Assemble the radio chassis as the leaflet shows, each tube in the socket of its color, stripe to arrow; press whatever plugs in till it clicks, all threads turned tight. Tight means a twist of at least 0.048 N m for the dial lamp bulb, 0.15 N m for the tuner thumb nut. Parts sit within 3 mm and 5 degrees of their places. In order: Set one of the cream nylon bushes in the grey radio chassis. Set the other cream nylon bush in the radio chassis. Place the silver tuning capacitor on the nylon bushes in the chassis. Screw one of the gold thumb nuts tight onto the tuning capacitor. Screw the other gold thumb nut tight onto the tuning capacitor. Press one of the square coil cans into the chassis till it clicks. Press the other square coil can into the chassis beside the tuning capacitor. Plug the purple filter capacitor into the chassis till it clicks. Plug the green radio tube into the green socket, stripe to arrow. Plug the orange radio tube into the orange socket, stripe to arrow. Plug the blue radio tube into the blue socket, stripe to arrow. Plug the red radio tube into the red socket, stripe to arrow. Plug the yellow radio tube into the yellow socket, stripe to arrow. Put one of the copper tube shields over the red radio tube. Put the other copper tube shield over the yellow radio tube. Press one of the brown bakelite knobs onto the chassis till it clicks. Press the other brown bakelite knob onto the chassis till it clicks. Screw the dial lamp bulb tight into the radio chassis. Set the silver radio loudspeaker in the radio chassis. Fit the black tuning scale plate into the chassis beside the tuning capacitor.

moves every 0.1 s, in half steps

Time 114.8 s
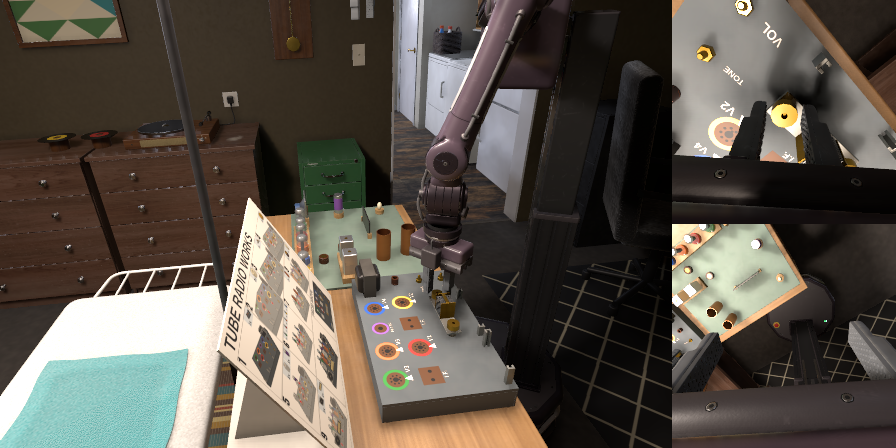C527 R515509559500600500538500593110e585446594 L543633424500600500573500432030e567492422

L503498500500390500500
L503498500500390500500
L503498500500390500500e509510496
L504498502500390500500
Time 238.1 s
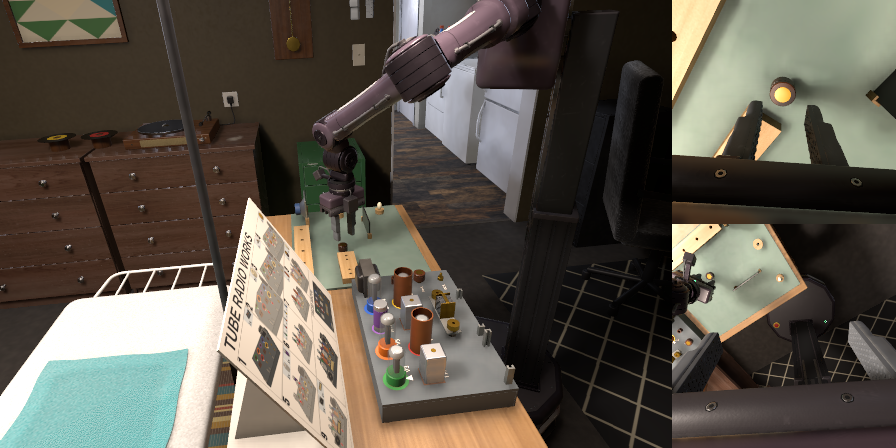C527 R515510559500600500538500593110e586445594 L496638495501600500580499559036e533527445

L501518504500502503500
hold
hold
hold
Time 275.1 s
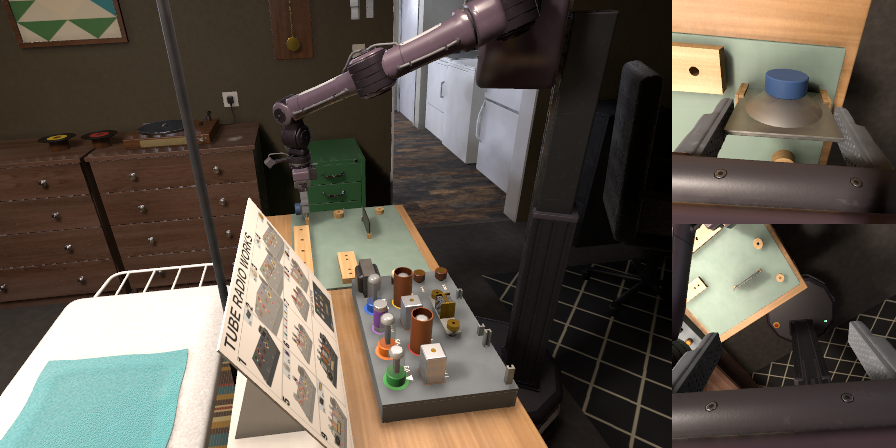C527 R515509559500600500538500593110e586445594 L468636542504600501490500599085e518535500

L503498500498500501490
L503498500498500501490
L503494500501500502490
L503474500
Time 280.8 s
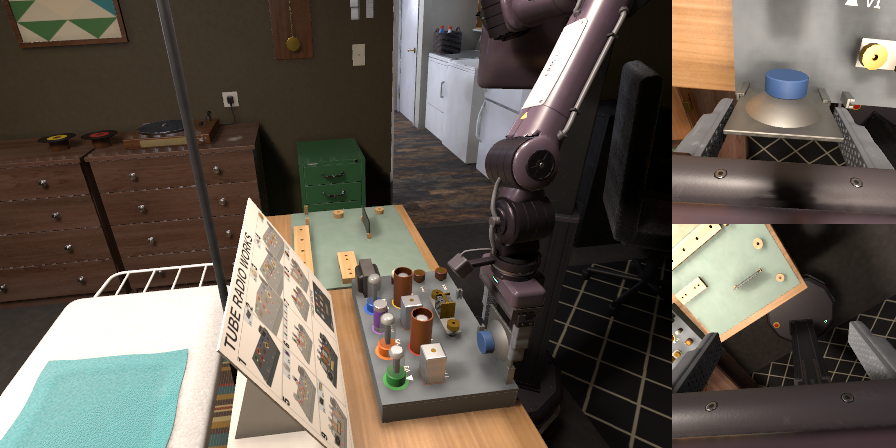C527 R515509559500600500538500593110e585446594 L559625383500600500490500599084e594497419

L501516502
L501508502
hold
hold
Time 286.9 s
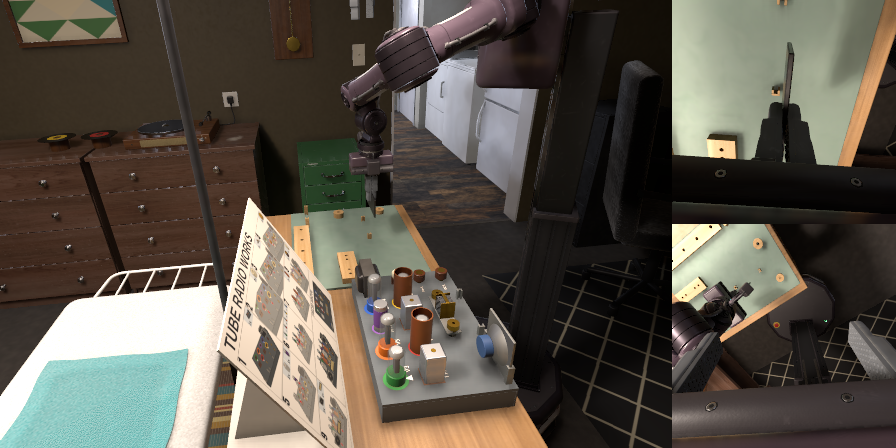C527 R515509559500600500538500593110e585446594 L517619513500600500599500511003e531522446

L547482390
L549492386
L548492388
L548492388
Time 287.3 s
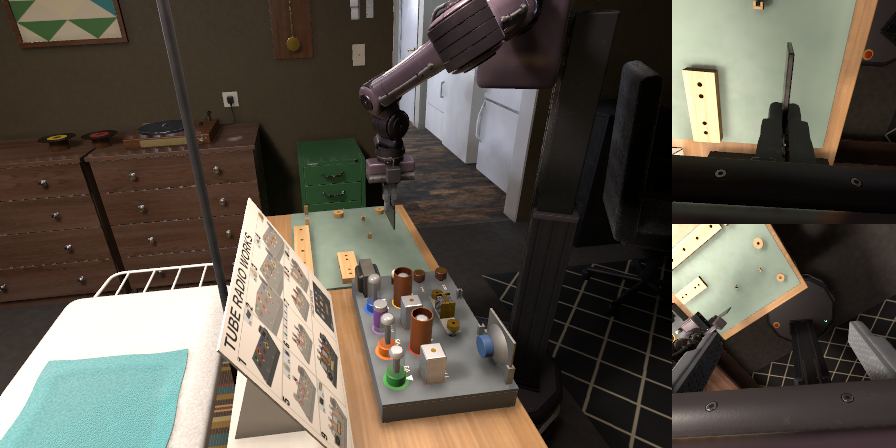C527 R515509559500600500538500593110e585446594 L527616488500600500599500511003e551511427

L548492388e610440451
L548492385e610442466
L549492386e610444478
L548492385
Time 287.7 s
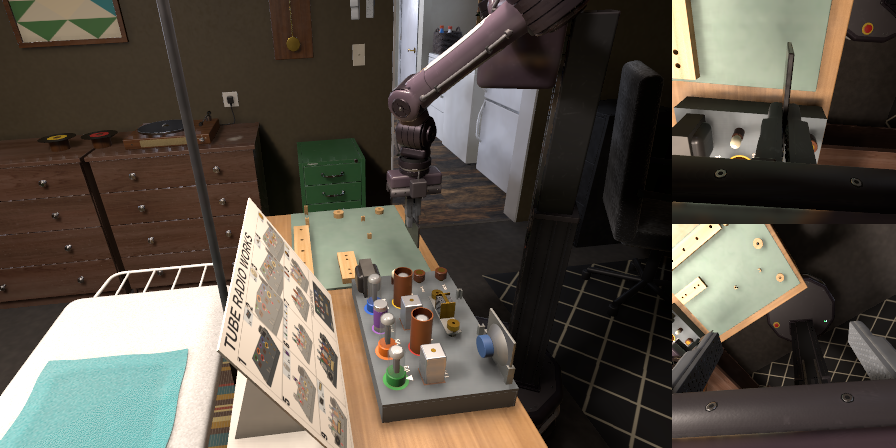C527 R515509559500600500538500593110e585446594 L537615462500600500599500511003e576498419

L548492385
L546492386
L548492388e563460512
L548492388e554468513
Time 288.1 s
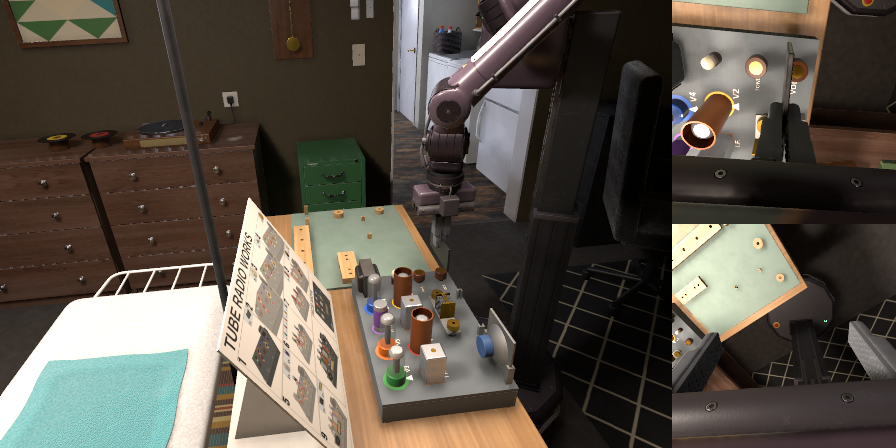C527 R515509559500600500538500593110e585446594 L548614437500600500599500511003e593487421

L546494392e538476512
L540506408e516490506
L531520429
L518532460
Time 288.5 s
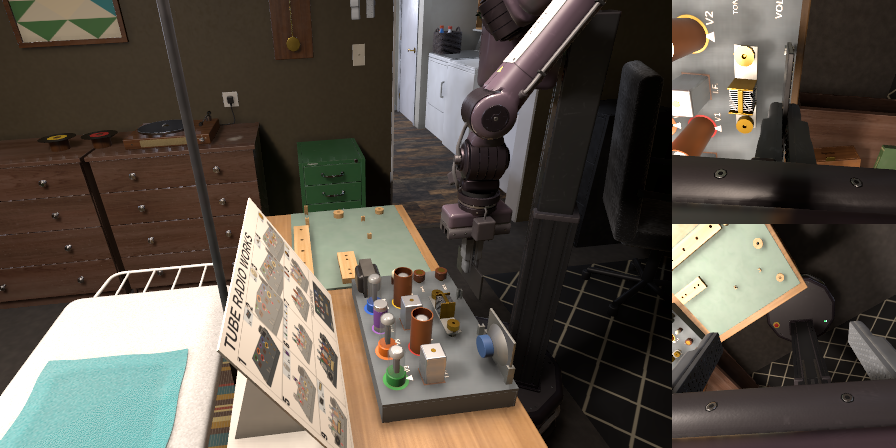C527 R516509559500600500538500593110e585446594 L556615416500600501599500511003e598484422

L508536484
L503526498
L501510502498500501500
hold
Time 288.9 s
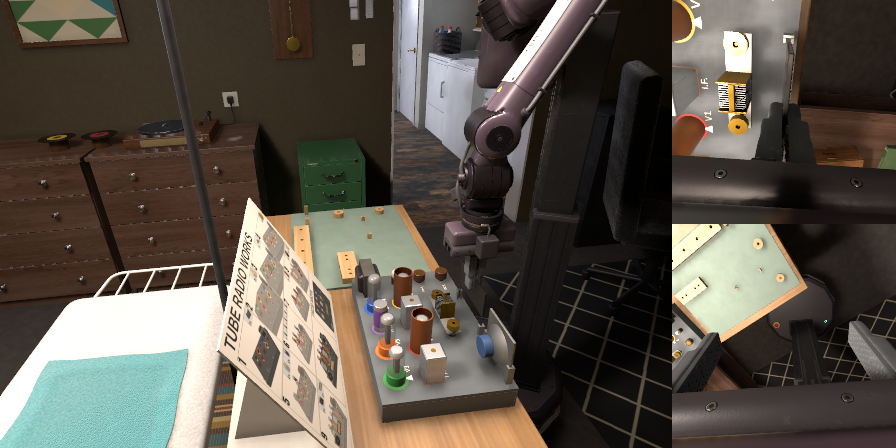C527 R515510559500600500538500593110e585446594 L556621414500600500599500510003e595487421

L504498502
hold
hold
hold
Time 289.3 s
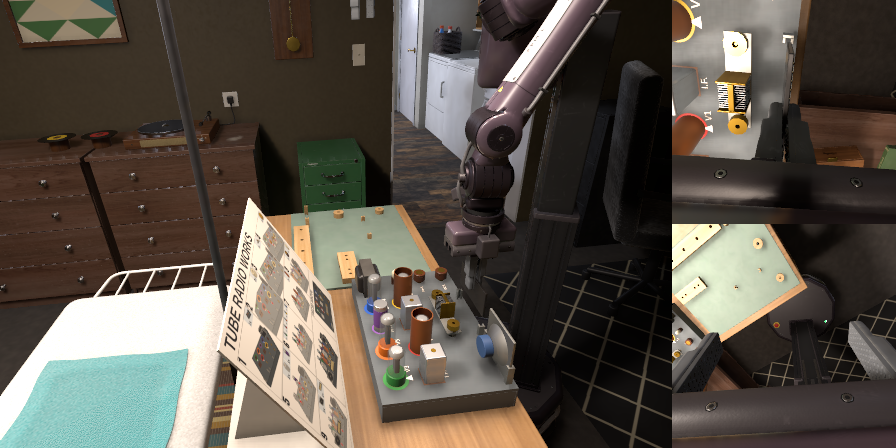C527 R515509559500600500538500593110e585446594 L557621414500600500599500511003e595487421

hold
L502508503
L502518503
L503520500
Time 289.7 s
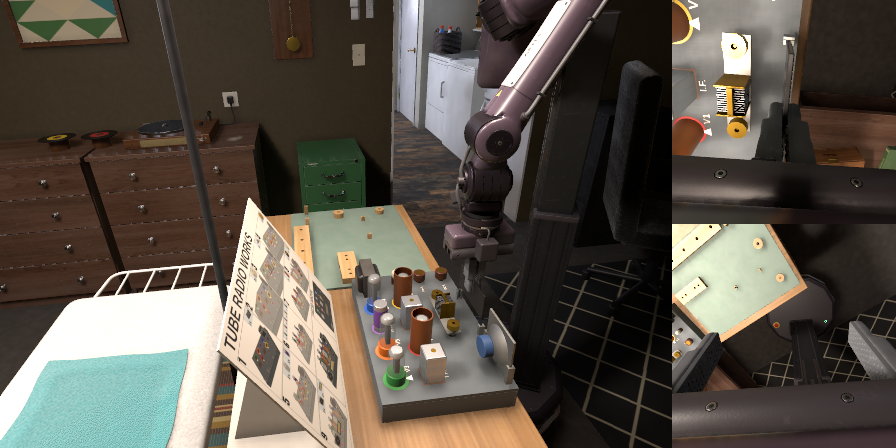C527 R515509559500600500538500593110e585446594 L556623414500600500599500511003e594488420

L503516500
L503512500
L501510502
hold
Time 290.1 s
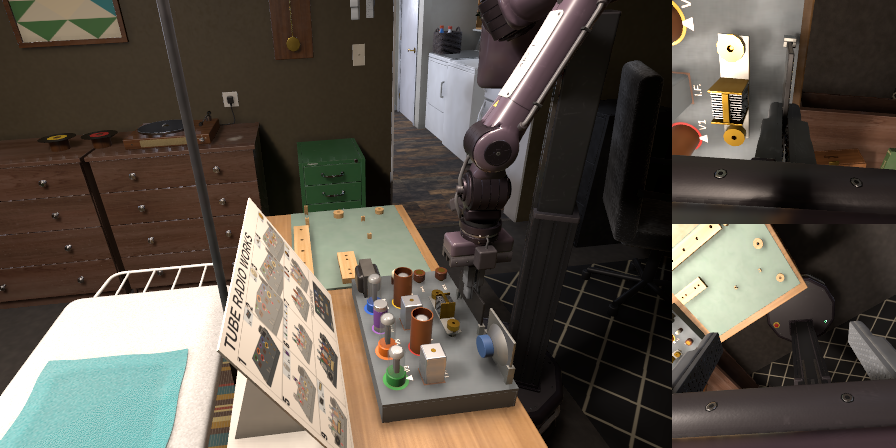C527 R515509559500600500538500593110e585446594 L556627414500600500599500511003e591490420

hold
hold
L503508500
L503520500
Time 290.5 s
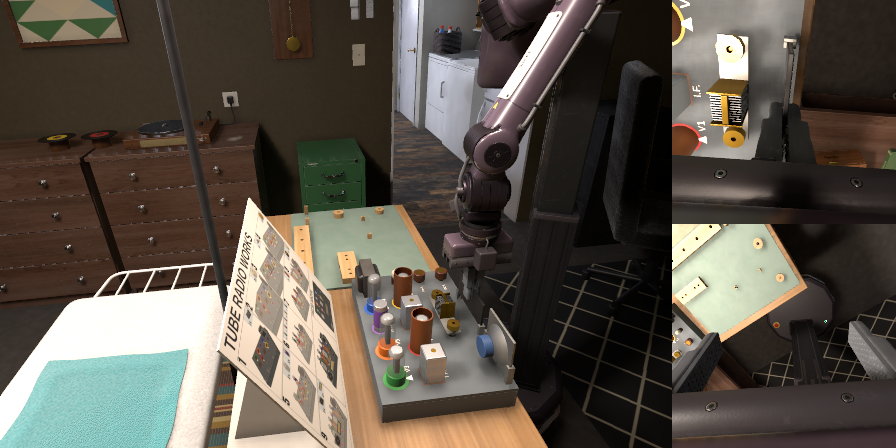C527 R515509559500600500538500593110e585446594 L556627414500600500599500511003e591491419

L503522500e485520496
L503518500e490516497
hold
L503504500
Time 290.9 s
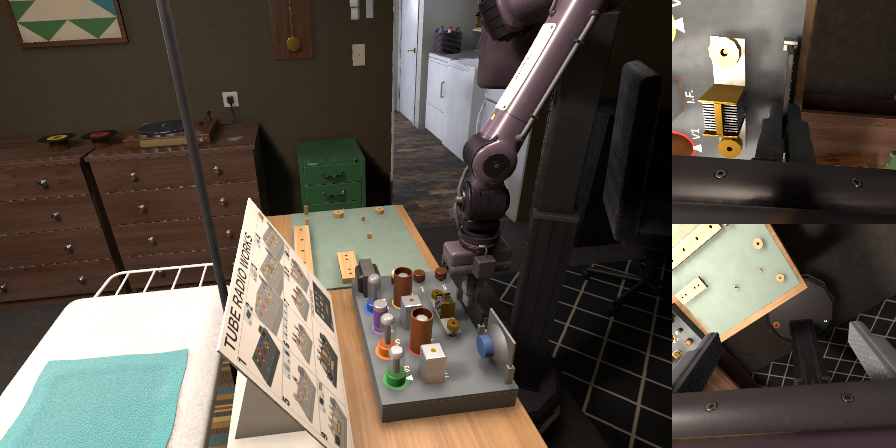C527 R515509559500600500538500593110e585446594 L556631414500600500599500511003e589493419

hold
hold
L503504500500500500513
hold
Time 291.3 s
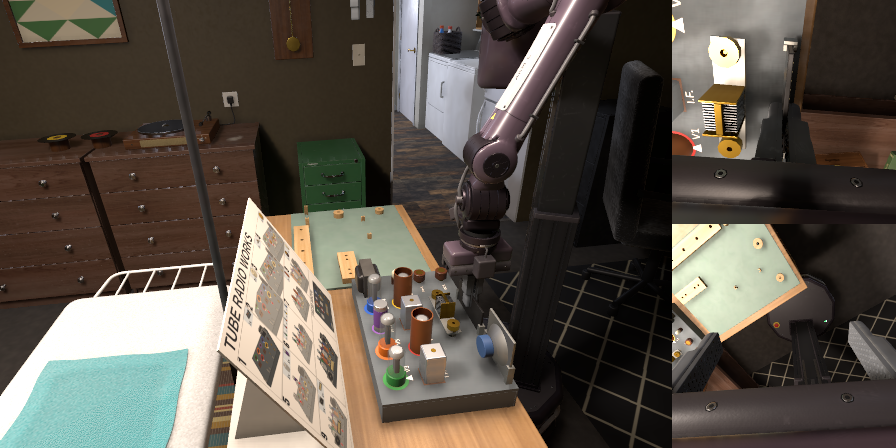C527 R515509559500600500538500593110e585446594 L556631414500600500599500511003e589494419

hold
hold
hold
hold
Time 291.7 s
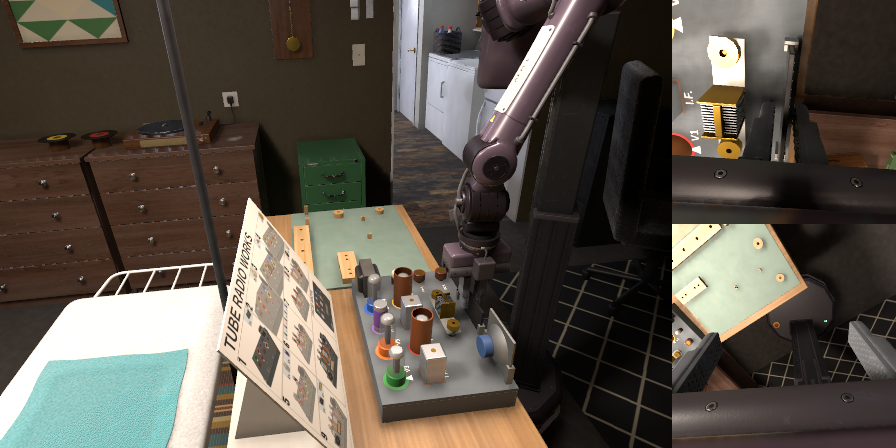C527 R515510559500600500538500593110e585446594 L556632414500600500599500511016e588494419

L504494502
L504476502
L504456502500498500540
L501436502500484500540
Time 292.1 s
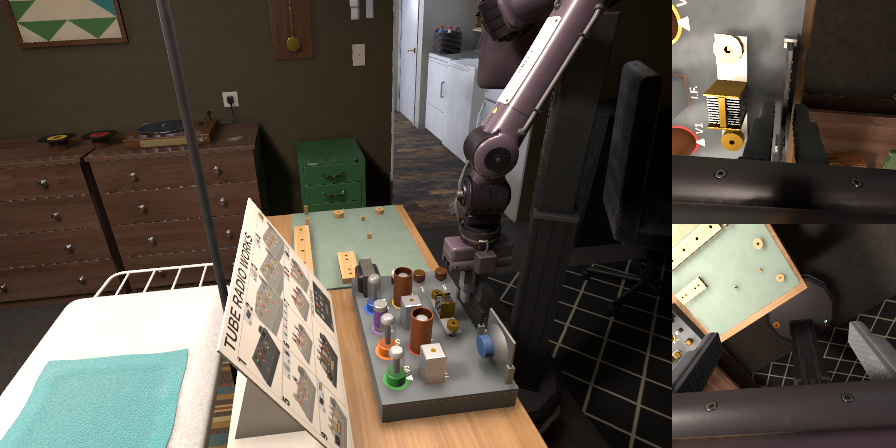C527 R515509559500600500538500593110e585446594 L556627414500600500599500511016e592491419

L502422499500464500540
L502424499500440500540e558476515
L502434496502420499540e554490513
L499440496502412499540e545496512
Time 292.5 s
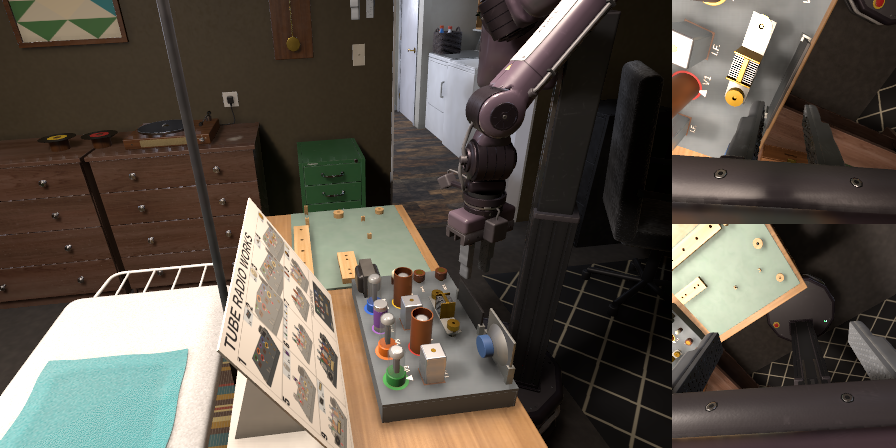C527 R515509559500600500538500593110e585446594 L556612413500600500586500551040e604485423

L499440496500412500540e541498513
L499440496500412500540e538500512
L502442496500412500540
L502446496500418500527
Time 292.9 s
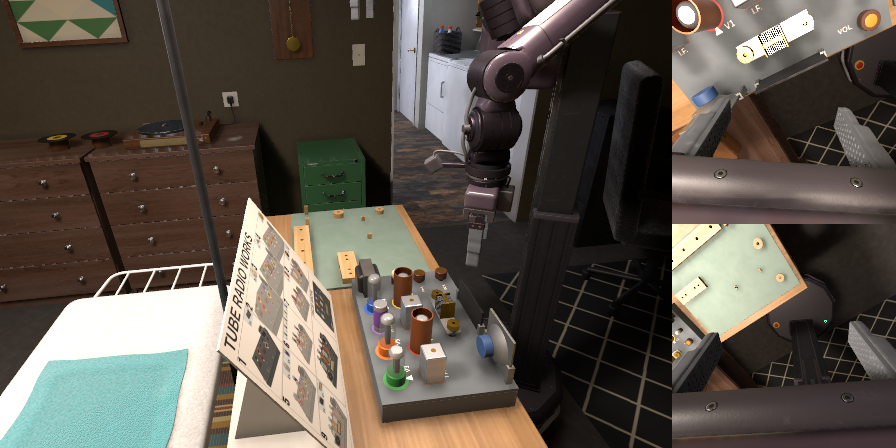C527 R515509559500600500538500593110e585446594 L556599412500600500535500594097e614484426

L502452499500428500500
L502464499500446500500
L502476499500464500500
L502488499500480500500
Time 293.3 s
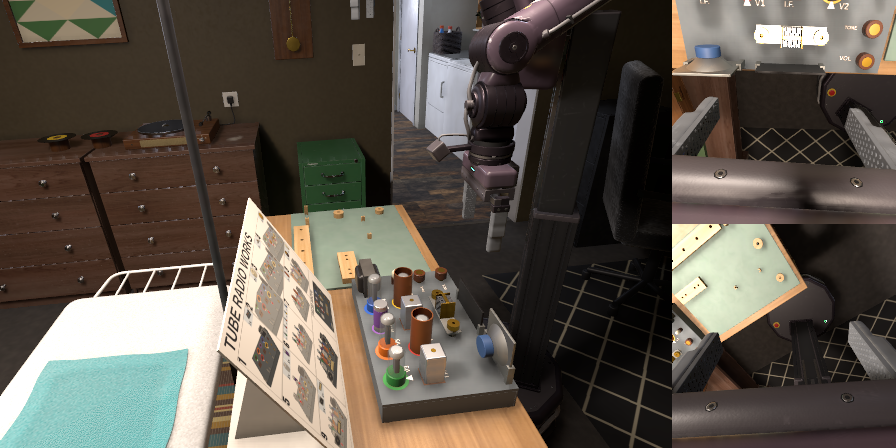C527 R515509559500600500538500593110e585446594 L556590411500600500492500600110e618483428

hold
L504498502
L504498502
hold
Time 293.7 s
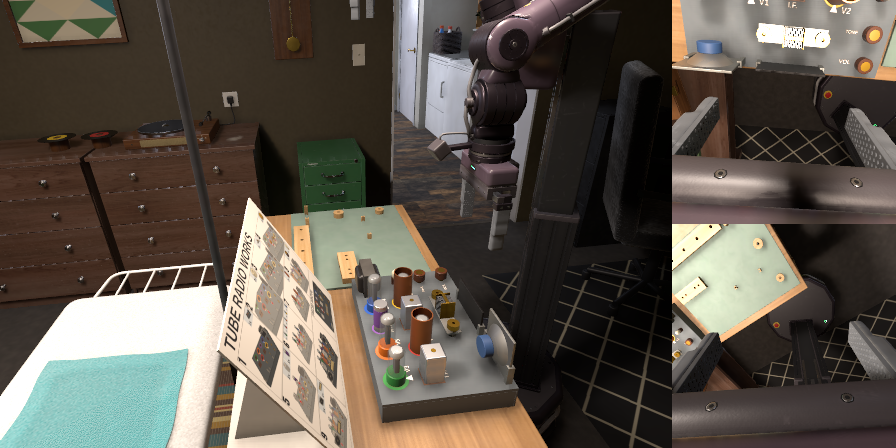C527 R515509559500600500538500593110e585446594 L555590411500600500489500599110e618483428

hold
hold
hold
hold
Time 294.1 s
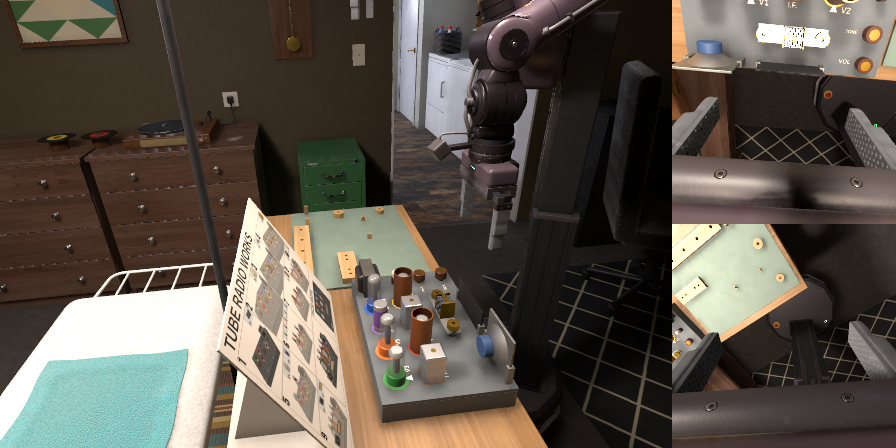C527 R515509559500600500538500593110e585446594 L555590411500600500489500599110e618483428

done
